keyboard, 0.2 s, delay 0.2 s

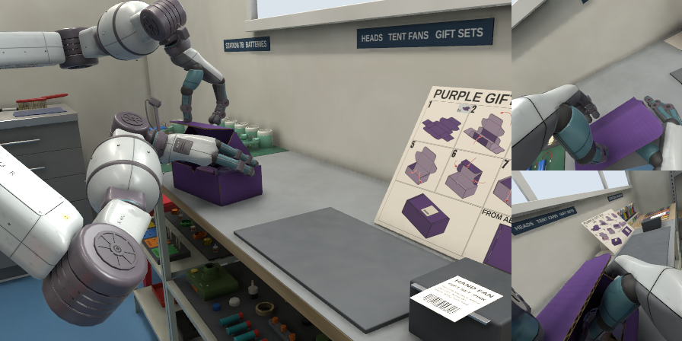R -79 279 1118, 57 53 63, 75 -3 -66, 115, tips 22 -10 153, 30 126 155, 6 126 154. L -145 171 1187, -15 98 -11, -77 -19 -60, 60, tips 21 -18 153, 30 -99 155, 6 -98 155. Base. Camera 368, -1 26 97, 100 6 0

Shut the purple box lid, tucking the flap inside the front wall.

R> f6 k1 j1 x1 L> x1
